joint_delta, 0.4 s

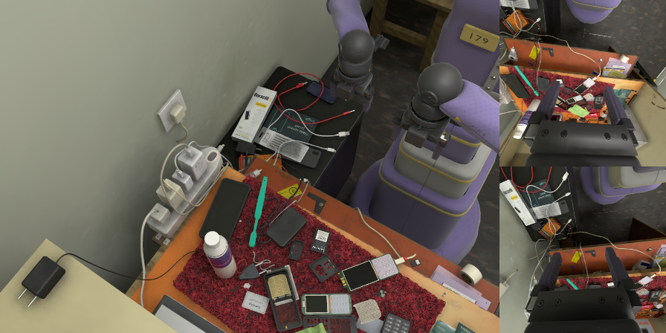R joints -20 46 -2 143 43 -106 38, 173 -215 136, -4 0 -100, 0 100 0, 68. L joints 78 11 -78 110 78 -104 96, 275 -36 251, 0 0 -100, 0 100 0, 68. Torso joints 383. Camera 792 31 1082, -34 -32 -88, -55 83 -9

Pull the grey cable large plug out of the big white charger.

R503500507508508489503500 L498493519513495476512500 T459
